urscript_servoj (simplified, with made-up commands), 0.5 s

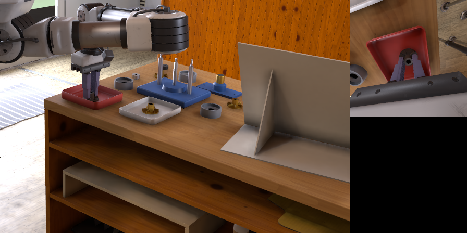R joints 37 97 -92 141 93 -83 -12, 494 167 27, 0 0 -100, -90 -43 0, 19. Torso joints 579. Base. Camera -37 -1320 608, 44 81 -38, 89 -45 7
servoj([0.6501, 1.6936, -1.6102, 2.4651, 1.6220, -1.4520, -0.2087])
rq_move(210)
set_torso([0.579])
set_base([0.000, 0.000, 0.0000])

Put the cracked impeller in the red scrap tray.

servoj([0.6509, 1.6947, -1.6030, 2.4653, 1.6281, -1.4547, -0.2086])
rq_move(180)
set_base([0.000, 0.000, 0.0001])
